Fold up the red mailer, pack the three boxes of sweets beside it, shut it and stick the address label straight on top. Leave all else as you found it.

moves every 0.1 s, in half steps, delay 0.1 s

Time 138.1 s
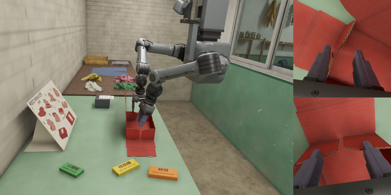C519 R495643583500600500600500507070e493539648 L496635519466594497471493595043e568537476

L505526503487536501500e499518499
L503552503493518501500e496534498
L501574501500504500483e489542502
L501576504e484538506
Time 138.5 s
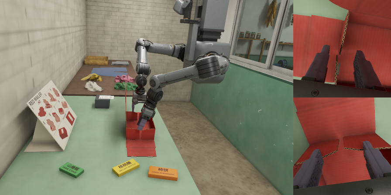C519 R495643583500600500600500507070e493539648 L497643520466594497493500600043e568541476

L500566503500500500475e480532507
L501552501
L501540501e497530500
L501528501e503530500
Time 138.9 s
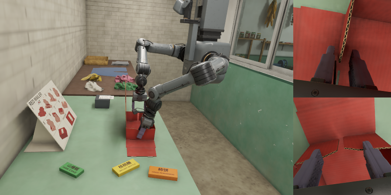C519 R495643583500600500600500507070e493539648 L497657520466594498494500600020e564548477

L500520500e503520497
L500514500e501512499
L500512500500500500482
hold
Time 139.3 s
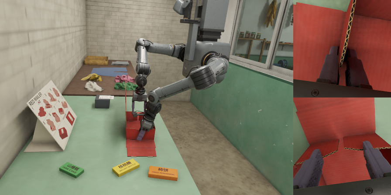C519 R495643583500600500600500507070e493539648 L497660520466594498493500600018e565552477

hold
L501512499
hold
L501514501
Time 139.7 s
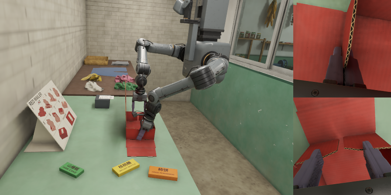C519 R495643583500600500600500507069e493539648 L497660520466594498493500600006e564553478

hold
hold
R502486509500500500490
R500470518500494500480
R497474532501468501500
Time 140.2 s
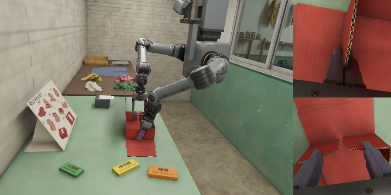C519 R495641584500600500600500507069e493538649 L497660520466594498493500600006e564553477

R493488544503438500469
R492498551503426500500e500468530
R492500551501424501473e501468531
R493502552501424501500e501472534
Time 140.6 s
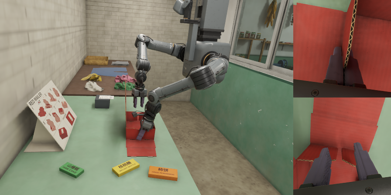C519 R493638593499600501586501550034e492532655 L497660520466594498493500600006e564553477

R491502553501424501490e501474537
R490502552501424501500e502474536
R490502552503424503490e504476534
R492504551503426503500e504480534
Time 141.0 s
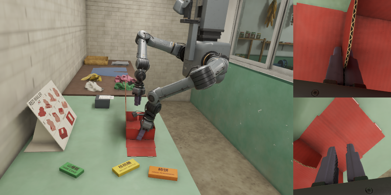C519 R491639604497600500544501590012e493526663 L497660520466594498493500600006e564552478

R493508549501426501494e499500547
R493514546500432500500e496518552
R493524546501446499500e493534552
R494542551502468496500e491554553
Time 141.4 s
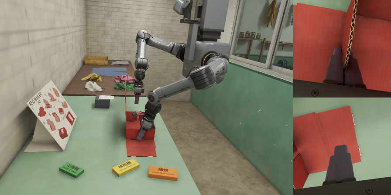C519 R489641615496600499493501600000e493525673 L497660520466594498493500600006e564553477

R494558554502490490500e493574558
R497564548502500490500e496576547
R497562538502500493500e498560528
R497552521502500496500e498546515
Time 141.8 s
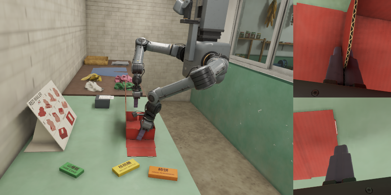C519 R488653625502600500484500599000e491539684 L497660520466594498493500600006e565553477

R501540507e500546506
R501526501
R501518501500500500500
hold
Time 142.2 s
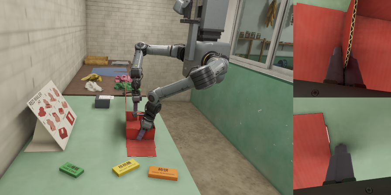C519 R488661627503600501484500599000e491549686 L497660520466594498493500600006e564553478

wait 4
R501502501
hold
hold
R503502495
R504502486
R503504479
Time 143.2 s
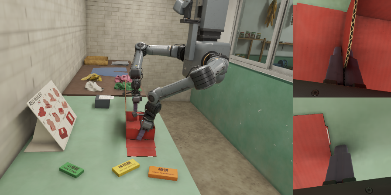C519 R488662626503600501484500599000e491549685 L497660520466594498493500600006e564552477

R504504478
R504504486
hold
R502502487495498507500
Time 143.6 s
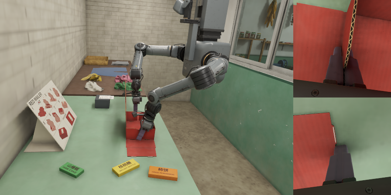C519 R488662624503600502485498599000e490550682 L497660520466594498493500600006e565552477

R503500489494498514500
R502498487492500521500
R502496487491500526500
R502496487491500529500
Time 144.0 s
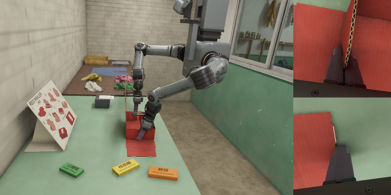C519 R488661624493600501485498599000e491549684 L497660520466594498493500600006e565552477

R502496487493502531500
R502494487494508529500
R504492486493512528500
R504486486493508522500
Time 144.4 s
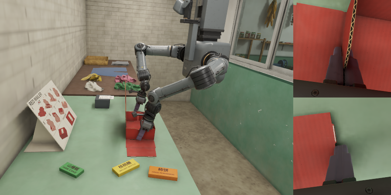C519 R488661624471596499489498599000e490550682 L497660520466594497494500600006e565552477

R502478482495502518500
R503472479495498512500e500484476
R501472477496496504500
R502482482
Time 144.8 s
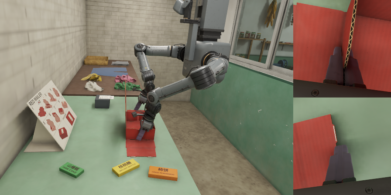C519 R488657622458591498493498600000e490549677 L497660520466594498494500600006e565552477

hold
R502500487
hold
R502498487
R502488482
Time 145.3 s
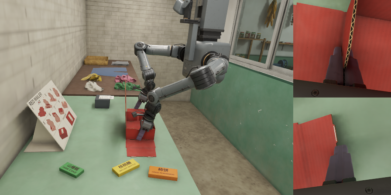C519 R488654621458591498492498600000e490548676 L497660520466594498494500600006e565552477

R503478473
R504474469
R503472465
R505472461
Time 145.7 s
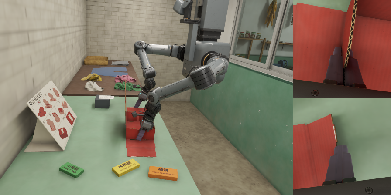C519 R488650619458591498492498600000e490545674 L497660520466594498494500600006e565552477

R505472458
R505470458
R505466458e505462455
R504464453e510446445
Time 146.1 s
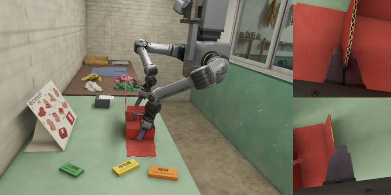C519 R489643610458591497492500600000e490541668 L497660520466594498494500600006e565553477

R503466452499500501510e510460454
R501470453499500501506e509476459
R500476455500500500523e511474458
R501484462e512478460
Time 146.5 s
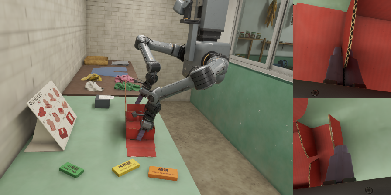C519 R490636600458591496492500600000e492533657 L497660520466594498493500600006e564553477

R502490469500500500538e507494472
R503496473e506502476
R503500473499500501540
R503504473499500501538
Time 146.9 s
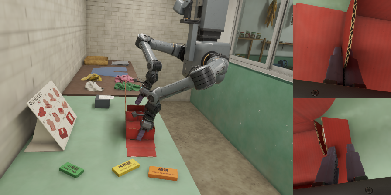C519 R490633592458591497492500600026e494530650 L497660520466594497493500600006e564553477

R503506476500500500527
R502504487
R502504496
R502510487494500500500
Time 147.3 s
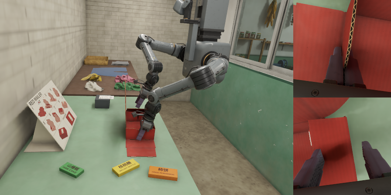C519 R491633587458591496492500600067e495531646 L497660520466594498493500600006e564553477

R503518473487500498500
R503524470482500498500
R503526473477500499497
R503526473483500499500
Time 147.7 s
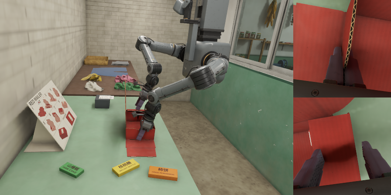C519 R491637582459590489492509599067e494535647 L497660520466594498493500600006e564553477

R503524470489498499494
R504522475
R504524483497500500497
R502524493500500500500
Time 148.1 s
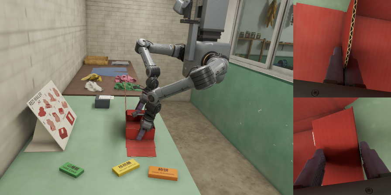C519 R492642576459589480491518598061e493540647 L497660520466594498493500600006e564553477

R501528501504500499494
R501528504511500501500
R501528504517500501491
R502532511525500501500
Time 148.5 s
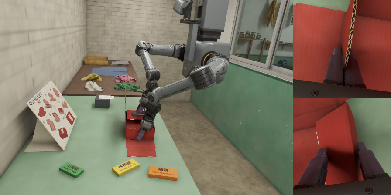C519 R492647575459590483491515599053e494544643 L497660520466594497493500600006e565553477

R502534511525500501490
R500526518521500503489e518510460
R501522516515500502490
R500522524514500501488
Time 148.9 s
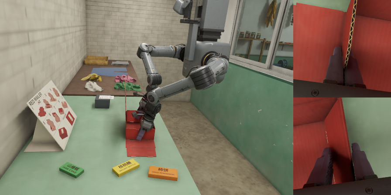C519 R491652578457590500491496600034e498546633 L497660520466594497493500600006e564553478

R502520523513500499490
R500516518510500499490
hold
hold
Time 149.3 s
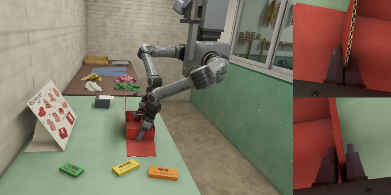C519 R491654581457590506491489599018e499547631 L497660520466594498493500600006e564553478

hold
R502510509503500500496
hold
hold
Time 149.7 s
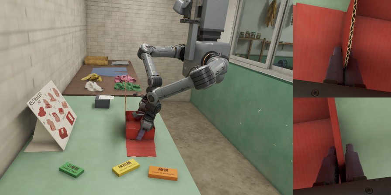C519 R491654581457590505491490599016e499547631 L497660520466594498493500600006e564553478

hold
R502516509
R502524509
R502528509
